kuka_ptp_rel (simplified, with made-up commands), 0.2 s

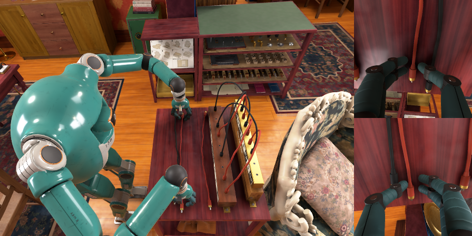R joints 54 54 -36 108 63 -100 53, 464 -240 18, 6 -1 -100, 100 -4 6, 20, tips 0 -19 145, 12 19 146, -12 18 147. L joints 60 56 -45 109 66 -96 57, 456 215 17, 5 1 -100, -100 1 -5, 19, tips 0 18 145, 12 -18 147, -12 -18 147. Torso joints 449. Base. Camera 500 -535 888, -6 65 -76, 100 2 -6

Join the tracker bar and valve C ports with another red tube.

R: PTP_REL {A1 0.07, A2 0.03, A3 0.00, A4 -0.03, A5 0.15, A6 -0.03, A7 -0.29}
R: GRIP(19.0)
R: SET_thumb({thumb_x 0.0, thumb_y 1.9, thumb_z 0.3})
R: SET_index({index_x 0.0, index_y -2.2, index_z -0.3})
R: SET_middle({middle_x 0.0, middle_y -2.1, middle_z 0.0})
L: PTP_REL {A1 0.01, A2 0.08, A3 0.03, A4 0.10, A5 0.10, A6 0.00, A7 -0.24}
L: GRIP(18.8)
L: SET_thumb({thumb_x 0.0, thumb_y -2.2, thumb_z 0.2})
L: SET_index({index_x 0.0, index_y 2.1, index_z 0.0})
L: SET_middle({middle_x 0.0, middle_y 3.5, middle_z -0.2})
